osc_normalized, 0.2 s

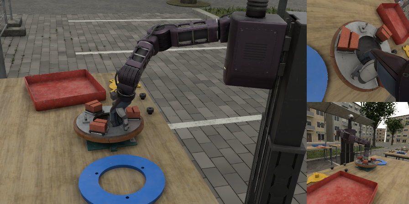R 457 121 73, -33 23 -92, 76 -51 -40, 31, tips 13 23 104, 17 69 105, 4 65 105, -11 71 102, -22 74 91. Base. Camera 200 1103 651, 14 -90 -42, -98 -17 4

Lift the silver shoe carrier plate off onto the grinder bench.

[0.007, 0.001, 0.002, 0.006, 0.008, 0.002, 0.60, 0.000, 0.000, 0.000, 0.000, 0.000, 0.000, 0.000, 0.000, 0.000, 0.000, 0.000, 0.000, 0.000, 0.000, 0.000, 0.000, 0.000, 0.000]
